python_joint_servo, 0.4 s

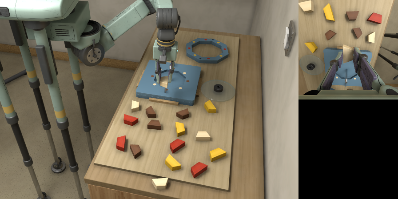R joints -43 112 64 117 58 100 11, 564 -144 1020, 0 -1 -100, -100 6 0, 29. Torso joints 614. Base. Camera 616 -1156 1771, -8 76 -65, 99 11 0
arm.servo_j([-0.755, 1.958, 1.125, 2.046, 1.011, 1.746, 0.197])
arm.gripper.move(0.029)
torso.move(0.614)
base.move(0.000, 0.000, 0.000)

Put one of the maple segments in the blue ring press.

arm.servo_j([-1.055, 1.937, 1.130, 2.014, 1.040, 1.780, 0.049])
arm.gripper.move(0.019)
